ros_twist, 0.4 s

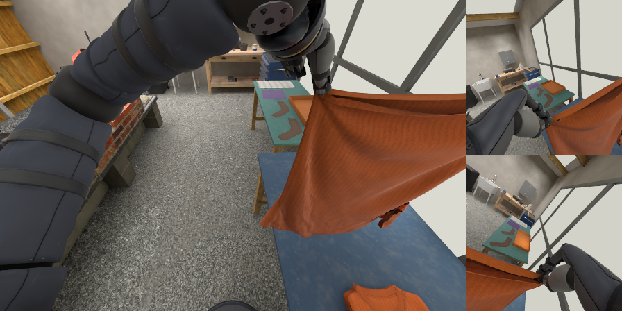R 466 -591 1541, 37 -5 -93, 92 -14 37, 0, tips 14 42 125, 23 49 125, 7 52 126, -10 43 56, -22 42 51. L 435 -128 1542, 20 -51 -84, -95 12 -29, 0, tips 12 -43 123, 22 -44 123, 7 -54 126, -10 -43 56, -22 -42 51. Base. Head 4 43. Camera 133 6 1652, 73 5 -69, 7 -100 0

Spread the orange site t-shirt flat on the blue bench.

right_twist: {linear: {x: -0.064, y: -0.142, z: -0.018}, angular: {x: -0.14, y: 0.02, z: -0.14}}
right_gripper: {position: 0.000}
right_thumb: {thumb_x: 0.000, thumb_y: 0.000, thumb_z: 0.000}
right_index: {index_x: 0.000, index_y: 0.000, index_z: 0.000}
right_middle: {middle_x: 0.000, middle_y: 0.000, middle_z: 0.000}
right_ring: {ring_x: 0.000, ring_y: 0.000, ring_z: 0.000}
right_little: {little_x: 0.000, little_y: 0.000, little_z: 0.000}
left_twist: {linear: {x: -0.083, y: -0.145, z: -0.018}, angular: {x: -0.05, y: 0.05, z: -0.07}}
left_gripper: {position: 0.000}
left_thumb: {thumb_x: 0.000, thumb_y: 0.000, thumb_z: 0.000}
left_index: {index_x: 0.000, index_y: 0.000, index_z: 0.000}
left_middle: {middle_x: 0.000, middle_y: 0.000, middle_z: 0.000}
left_ring: {ring_x: 0.000, ring_y: 0.000, ring_z: 0.000}
left_little: {little_x: 0.000, little_y: 0.000, little_z: 0.000}
cmd_vel: {linear: {x: 0.000, y: 0.000}, angular: {z: 0.000}}
head: {pan: 0.00, tilt: 0.00}
